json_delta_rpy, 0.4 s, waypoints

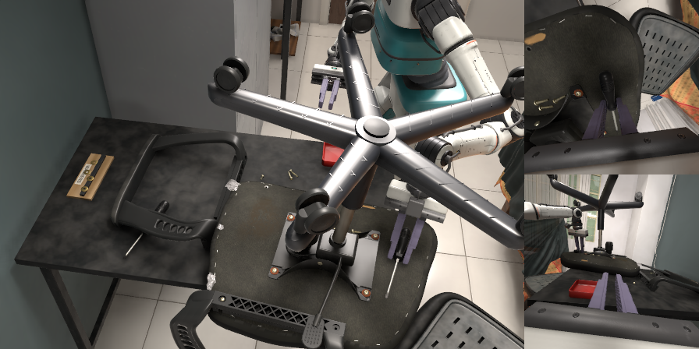R 301 183 844, 26 97 0, 97 -26 0, 18. L 196 732 841, 16 34 -93, -90 43 0, 24. Base. Camera 550 1452 1845, -4 -70 -72, -100 3 2

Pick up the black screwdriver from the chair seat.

{"right": {"position": {"x": 0.3, "y": 0.6, "z": -0.3}, "rotation": {"roll": -0.1, "pitch": 0.0, "yaw": 0.0}}, "left": {"position": {"x": -2.0, "y": -12.6, "z": 12.7}, "rotation": {"roll": -1.2, "pitch": -2.8, "yaw": 1.7}, "grip": 0.00}}
